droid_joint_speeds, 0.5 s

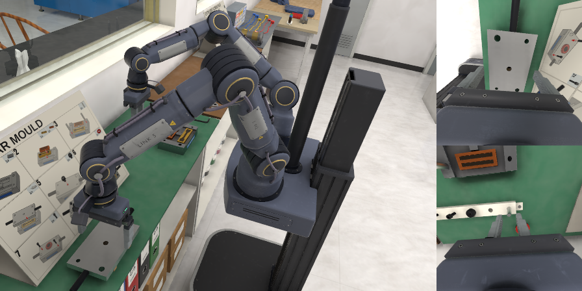R joints -13 58 28 69 -42 73 50, 534 31 84, 0 0 -100, 0 100 0, 30. L joints 39 22 -3 93 -17 53 -122, 372 517 66, 0 0 -100, 100 0 0, 110. Torso joints 508. Base. Camera 45 984 724, 16 -81 -56, -95 -27 13

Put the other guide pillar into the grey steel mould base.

[0.02, 0.08, -0.04, 0.05, -0.04, -0.12, 0.01, 1.00, 0.00, 0.00, 0.00, 0.00, 0.00, 0.00, 0.00, 0.00, 0.000, 0.000, 0.000, 0.000]
